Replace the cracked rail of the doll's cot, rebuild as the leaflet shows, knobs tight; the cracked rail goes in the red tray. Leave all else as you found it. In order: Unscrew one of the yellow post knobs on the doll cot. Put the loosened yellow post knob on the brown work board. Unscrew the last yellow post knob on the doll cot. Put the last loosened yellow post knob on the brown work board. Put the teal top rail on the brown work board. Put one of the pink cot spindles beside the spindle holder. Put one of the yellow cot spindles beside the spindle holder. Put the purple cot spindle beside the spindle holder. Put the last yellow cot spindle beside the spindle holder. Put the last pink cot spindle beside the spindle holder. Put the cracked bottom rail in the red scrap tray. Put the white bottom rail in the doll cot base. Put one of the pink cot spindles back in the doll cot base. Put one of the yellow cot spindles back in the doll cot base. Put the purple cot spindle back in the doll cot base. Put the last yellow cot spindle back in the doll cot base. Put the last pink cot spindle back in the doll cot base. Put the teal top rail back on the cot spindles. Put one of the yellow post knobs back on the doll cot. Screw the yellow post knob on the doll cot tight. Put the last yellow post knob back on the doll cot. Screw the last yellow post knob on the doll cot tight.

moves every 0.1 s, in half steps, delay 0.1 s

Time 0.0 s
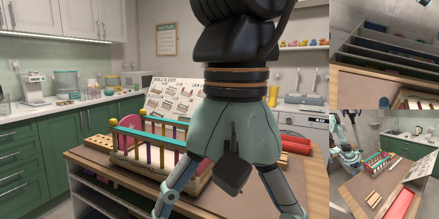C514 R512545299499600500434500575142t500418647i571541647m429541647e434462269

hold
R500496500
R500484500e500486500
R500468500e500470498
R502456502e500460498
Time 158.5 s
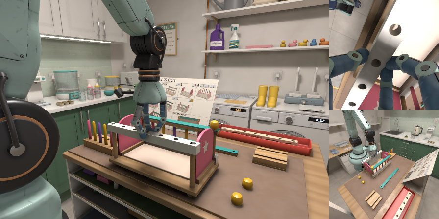C514 R484549382499600498559502581014t500470645i507506643m498506645e447432328

R502502498
R502502500
R502500502
R500500504
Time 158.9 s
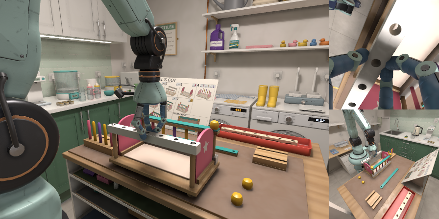C514 R484549382499600498559502581014t500470645i507505643m498505644e447432328

hold
R498500500
hold
R498500498
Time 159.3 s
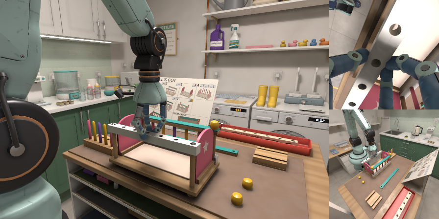C514 R484550382499600498559502581014t500470645i507505643m498505645e448432328

hold
R500500498
R502500498
R502502500
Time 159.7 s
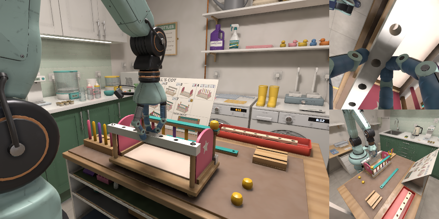C514 R484550382499600498559502581014t500470645i507505643m498505644e447432328

hold
R500500502
R498500502
R496500502
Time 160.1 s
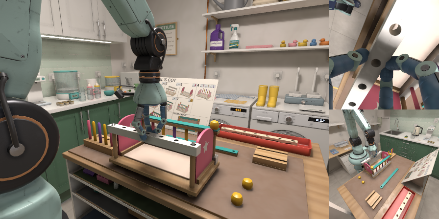C514 R484550383499600498559502581014t500470645i507505643m498505644e448432328

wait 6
R498500500
R498502500
R498504500
R498506500
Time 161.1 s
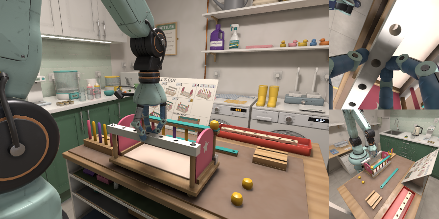C514 R484550382499600498559502581014t500470645i507505643m498505645e448432328

R498508500
R498506500502500502500
R498506500
R498506500502500502500
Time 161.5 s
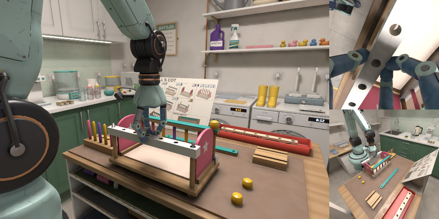C514 R484552382498600499559502581014t500470645i507506643m498506645e448432329

R498508500
R498508500502500502500
R498506500502500504500
R498506500
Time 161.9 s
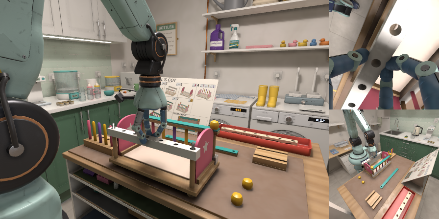C514 R484553382497600500559502581014t500470645i507506643m498506645e449433329

R498508500
R498508500502500502500
R498506500
R500506500502500502500
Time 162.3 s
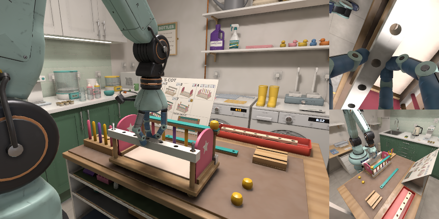C514 R484554382495600501559502581014t500470645i507506643m498506645e450433330

R498506500
R498506500500500502500
R498506500
R498506500
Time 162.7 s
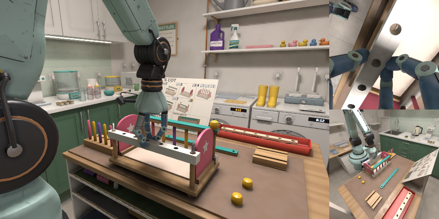C514 R484555382494600502559502581014t500470645i507506643m498506645e450433331

R498506500
R498506500
R498508500
R498508500
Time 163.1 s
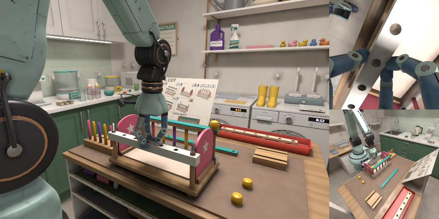C514 R484557382494600501559502581014t500470645i507506643m498506645e451433332

R498506500
R498504500502500502500
R498506500
R498508500
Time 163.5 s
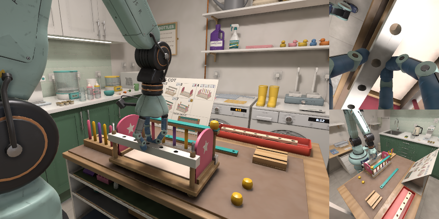C514 R484558382494600502559502581014t500470645i507506643m498506645e452434333

R498506500
R498506500
R498506500
R498508500
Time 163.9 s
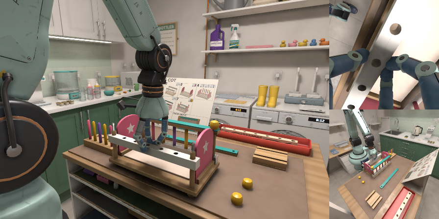C514 R484559382493600502559502581014t500470645i507506643m498506645e452434334

R498508500
R498506500
R498506500
R498506500
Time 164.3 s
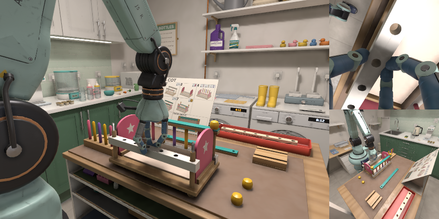C514 R484561382493600502559502581014t500470645i507506643m498506645e453434334

R498506500
R498506500
R498506500500500502500
R498506500
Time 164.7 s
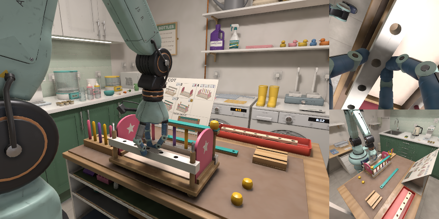C514 R484562382493600502559502581014t500470645i507506643m498506645e454435335

R498506500
R498506500
R498506500
R498506500
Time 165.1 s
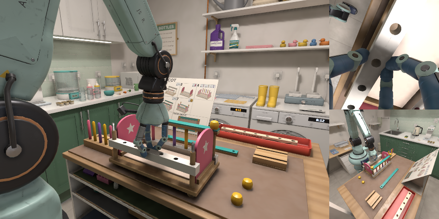C514 R484563382493600502559503581014t500470645i507506643m498506645e454435336

R498508500
R498508500
R498506500502500502500
R498506500
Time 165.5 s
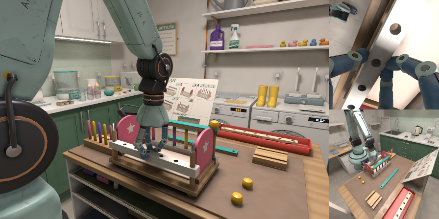C514 R484565382493600502559503581014t500470645i507506643m498506645e455435337

R498506500
R498506500
R498506500
R498506500
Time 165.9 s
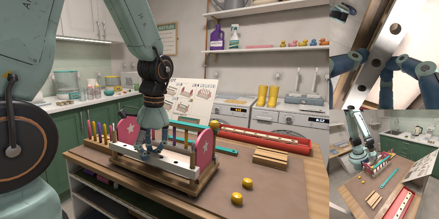C514 R484566382492600503559502581014t500470645i507506643m498506645e456436338

R498506500
R498506500
R498508500
R498508500
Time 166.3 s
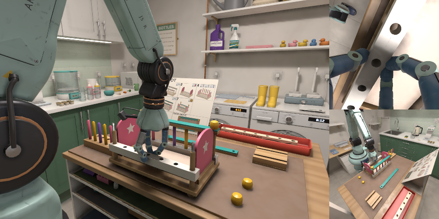C514 R484567382492600503559502581014t500470645i507506643m498506645e457436339

R498506500
R498506500
R498506500
R498506500
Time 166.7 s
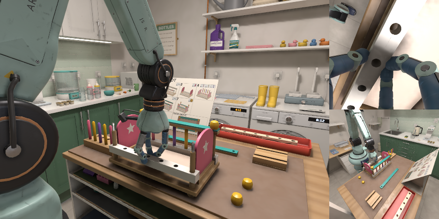C514 R484568382492600503559502581014t500470645i507506643m498506645e457437340

R498506500
R498506500
R498508500502500502500
R498508500
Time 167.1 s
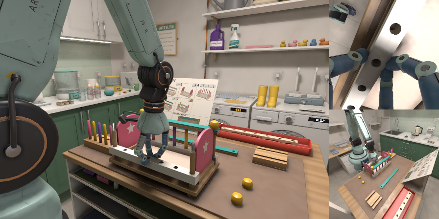C514 R484570382492600503559502581014t500470645i507506643m498506645e458437341

R498506500
R498506500
R498506500
R498506500
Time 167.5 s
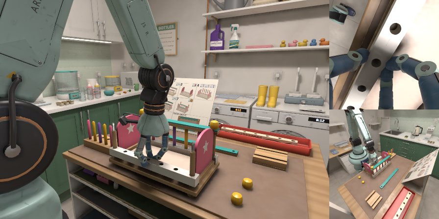C514 R484571382491600504559502581014t500470645i507506643m498506645e459438342

R498506500
R498508500
R498508500
R498506500
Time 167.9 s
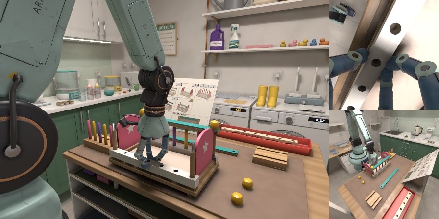C514 R484572382491600504559502581014t500470645i507506643m498506645e460438343

R498506500
hold
hold
hold
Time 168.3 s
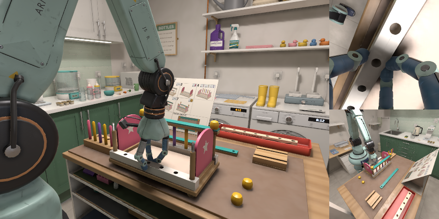C514 R484574382491600504559502581014t500470645i507506643m498506645e460439343

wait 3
R498502500t500519493i481488486m520486483
Rt500501500i499500500m501500500
Rt500498500i501501500m498501500
Rt500497500i502501500m498501500
Ri501500499
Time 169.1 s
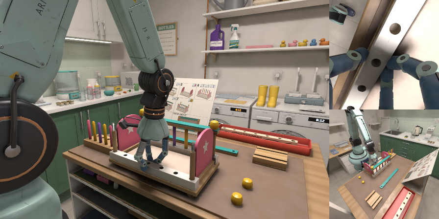C514 R484574382491600504559502581018t500468646i509507644m496507646e460439344

hold
R500482500t500501499m500499499
R498450502t500504499
R482424516500488500500t500509501i508502503m488502501
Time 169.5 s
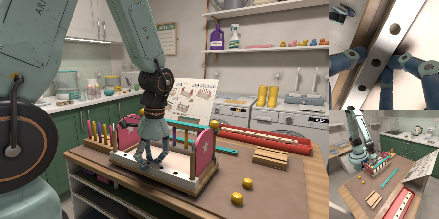C514 R484572383491600504559502581021t500467645i510508644m495508645e460438343

R460416538500468498500t500508502
R442418556498454496500t500509501
R432420567498448496500t500504498i493496497m505496497
R428424569498446498500t500516492i476486485m523486485
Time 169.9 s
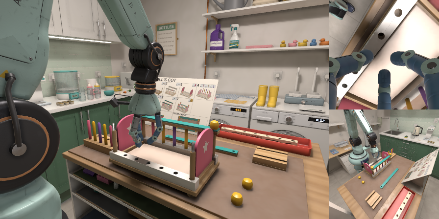C514 R476555389493600502541501591025t500476647i517509646m484509646e450434334

R428426567498446498500t500503499i496498498m503498498
R426434570500446496500t500510497i493496495m507496495
R419454576502446496500t500494505i511509506m489509506
R419490576502446498500
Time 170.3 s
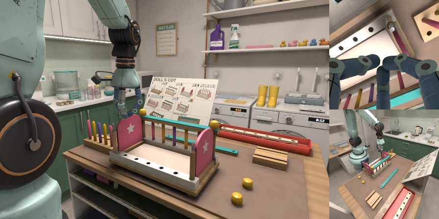C514 R461539404496600499502502600004t500486643i507503641m493503641e446433333

R424534572502444498500
R439560558502452498500
R460568534502466498500
R480552516502480500500
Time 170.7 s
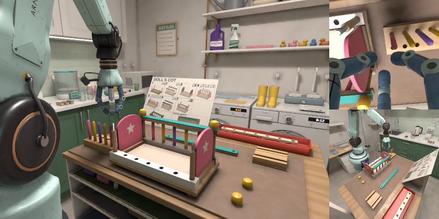C514 R445543418500600498464501593022t500481647i516510646m483510646e444436345

hold
R500506500502498500500
hold
hold
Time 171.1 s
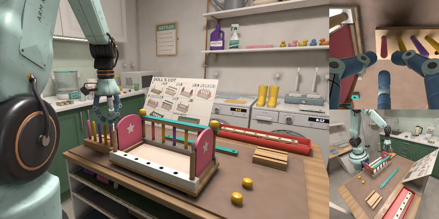C514 R443550421500600499456501590023t500480647i517510647m483510646e443438350

R502518502t500506500i496497500m504498500
R504536502
R502542502t500506500i495497500m504497500
R500534502t500506500i495497500m504497500
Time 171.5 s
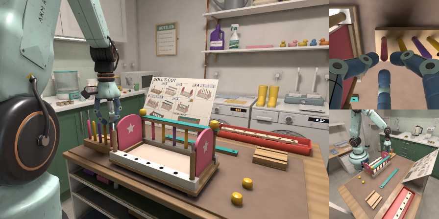C514 R443554421500600499456501590017t500485647i514508647m485509646e443439352

R500518500t500506500i495497500m504497500
Rt500506500i495497500m504498500
Rt500503498i496498497m504498498
R500502500t500505496i491495494m508495495
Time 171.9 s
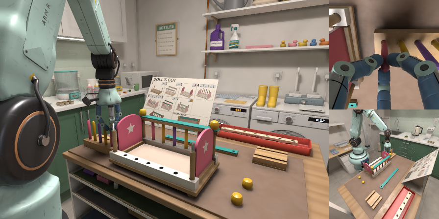C514 R443558421500600499456501590009t500490648i511506648m488507647e443441355

R500498500t500506496i490495494m509495494
R500478500i491496495
R500452500
R500426500
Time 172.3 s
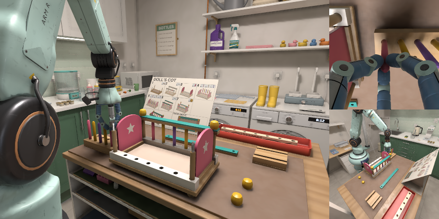C514 R443556421500600500456500590007t500490646i510506647m488506646e443440354

R500406498
R509392493
R520388482
R540394466
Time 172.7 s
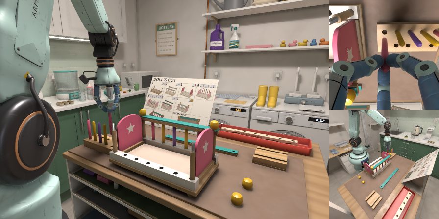C514 R444537420500600500456500590007t500490646i510506647m488506646e443436343

R558408450
R574438434
R583472427
R587512423
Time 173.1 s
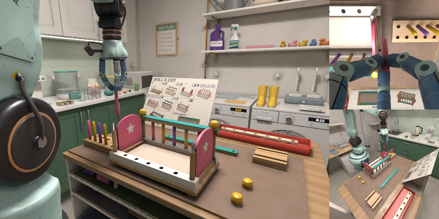C514 R455518410500600500456500590007t500490646i510506647m488506646e444432328

R585544423
R585558421
R583556423
R585558421
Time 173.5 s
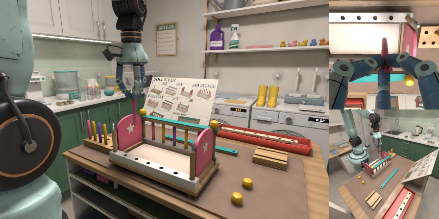C514 R473525394499600500456499590007t500490646i510506647m488506646e442431320

R585558423
R585558421
R581556424t500505497m509497496
R565548437
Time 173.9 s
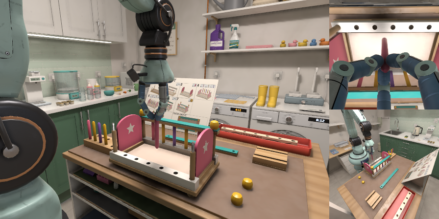C514 R491537377498600500456499590007t500490646i510506647m488506646e443431321

R552538451
R527520473
R509508491
hold
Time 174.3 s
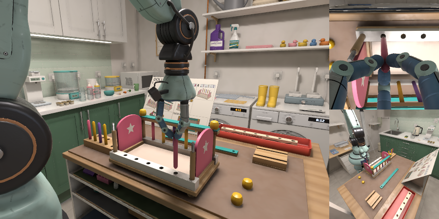C514 R502544367499600500456499590007t500490646i510506647m489507646e447432324

hold
R500510498502500498500
R498522496506500499500
R498528498
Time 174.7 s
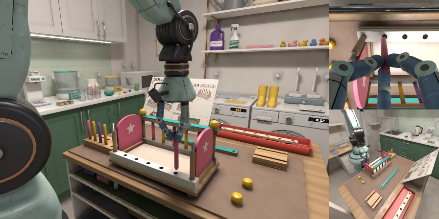C514 R502545367500600501456499590007t500490646i510506647m489507646e447432324

R500530500502500500500
R500532500
R500532500
R500518500
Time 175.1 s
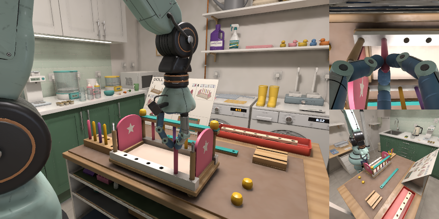C514 R501552366500600503456497590007t500490646i510506647m488507646e450432326

hold
hold
Rt500502499i495498498m505498498
Rt500501500i499500500m501500500
